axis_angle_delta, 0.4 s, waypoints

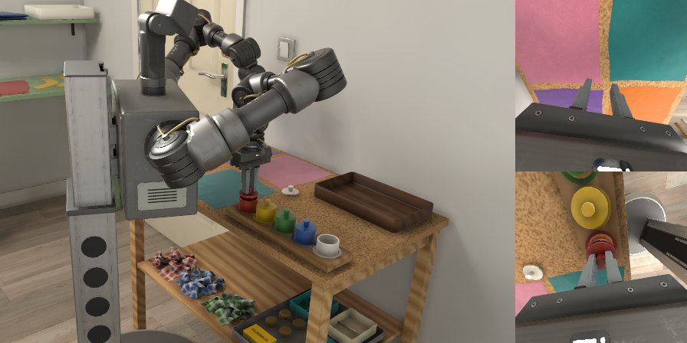R 315 -20 92, 0 0 -100, -91 -41 0, 17. L 416 322 141, 0 0 -100, -99 -15 0, 34. Base. Camera -124 -1337 687, 31 88 -36, 95 -31 6

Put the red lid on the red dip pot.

right position: 0.1 -0.1 -1.1; rotation: -0.02 0.02 -1.00 0.5; gripper: 1.4
left position: 0.0 0.0 0.0
base: 0.0 0.0 0.0
